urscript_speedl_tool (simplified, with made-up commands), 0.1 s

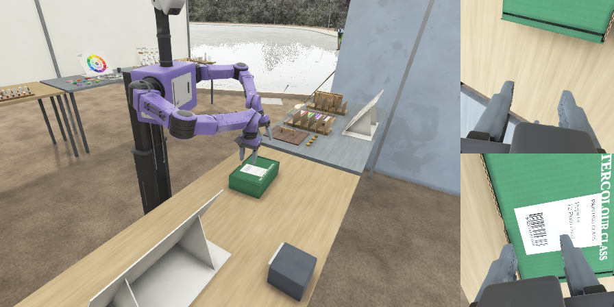R 101 608 1046, -1 100 1, 87 1 -49, 53. L 206 584 1234, 36 91 -21, -79 42 45, 54. Base. Camera 1514, 1 48 88, 100 -3 0

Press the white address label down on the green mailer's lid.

right: speedl(in_tool([-0.213, -0.032, -0.057, 0.00, 0.00, 0.00]), a=5)
right: rq_move(79)
left: speedl(in_tool([0.000, 0.000, 0.000, 0.00, 0.00, 0.00]), a=5)
left: rq_move(92)
set_base([0.000, 0.000, 0.00])
